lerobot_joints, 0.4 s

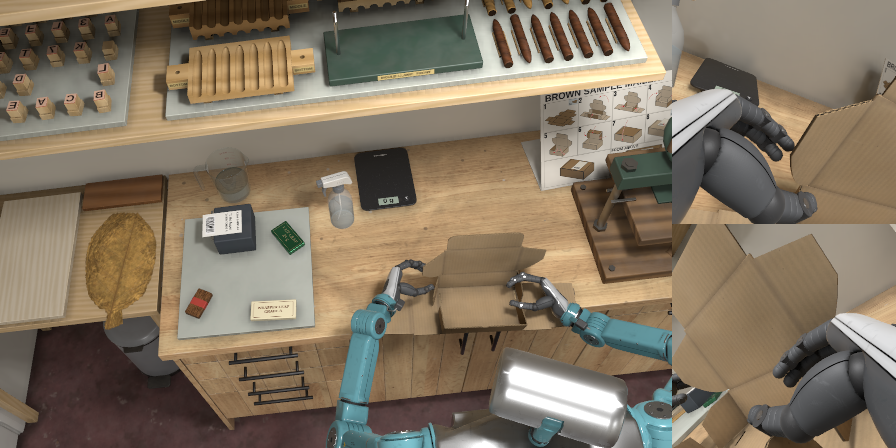R joints 55 50 -95 89 62 36 77, 494 -109 79, 9 99 -10, 98 -6 20, 35, tips 22 23 125, 21 73 125, 5 74 126. L joints 21 23 -15 101 57 -42 48, 551 115 120, 19 -91 -38, -98 -20 0, 45, tips 15 -17 124, 22 -77 126, 4 -77 126. Torso joints 378. Base. Camera -240 290 1676, 54 2 -84, -8 -99 -8
{"right_j1.pos": 55.1, "right_j2.pos": 49.6, "right_j3.pos": -94.9, "right_j4.pos": 88.9, "right_j5.pos": 62.1, "right_j6.pos": 35.9, "right_j7.pos": 76.8, "right_grip.pos": 37, "right_thumb_x.pos": 21.6, "right_thumb_y.pos": 22.9, "right_thumb_z.pos": 124.5, "right_index_x.pos": 21.1, "right_index_y.pos": 72.8, "right_index_z.pos": 125.1, "right_middle_x.pos": 5.3, "right_middle_y.pos": 73.8, "right_middle_z.pos": 125.5, "left_j1.pos": 20.9, "left_j2.pos": 23.3, "left_j3.pos": -15.2, "left_j4.pos": 101.2, "left_j5.pos": 56.8, "left_j6.pos": -42.2, "left_j7.pos": 47.8, "left_grip.pos": 47, "left_thumb_x.pos": 15.0, "left_thumb_y.pos": -16.7, "left_thumb_z.pos": 124.1, "left_index_x.pos": 21.6, "left_index_y.pos": -76.7, "left_index_z.pos": 125.7, "left_middle_x.pos": 4.4, "left_middle_y.pos": -77.1, "left_middle_z.pos": 125.5, "t1.pos": 378.3, "forward.pos": 0.0, "left.pos": 0.0, "turn_left.pos": 0.0}

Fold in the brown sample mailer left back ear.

{"right_j1.pos": 54.6, "right_j2.pos": 48.7, "right_j3.pos": -96.3, "right_j4.pos": 86.8, "right_j5.pos": 61.7, "right_j6.pos": 36.0, "right_j7.pos": 79.3, "right_grip.pos": 29, "right_thumb_x.pos": 14.7, "right_thumb_y.pos": 30.9, "right_thumb_z.pos": 122.9, "right_index_x.pos": 21.1, "right_index_y.pos": 68.6, "right_index_z.pos": 124.7, "right_middle_x.pos": 4.1, "right_middle_y.pos": 70.9, "right_middle_z.pos": 124.5, "left_j1.pos": 21.1, "left_j2.pos": 23.2, "left_j3.pos": -15.3, "left_j4.pos": 101.1, "left_j5.pos": 56.6, "left_j6.pos": -42.3, "left_j7.pos": 47.9, "left_grip.pos": 47, "left_thumb_x.pos": 15.1, "left_thumb_y.pos": -16.6, "left_thumb_z.pos": 124.1, "left_index_x.pos": 21.5, "left_index_y.pos": -76.9, "left_index_z.pos": 125.7, "left_middle_x.pos": 4.4, "left_middle_y.pos": -77.2, "left_middle_z.pos": 125.5, "t1.pos": 377.3, "forward.pos": 0.0, "left.pos": -0.1, "turn_left.pos": 0.0}
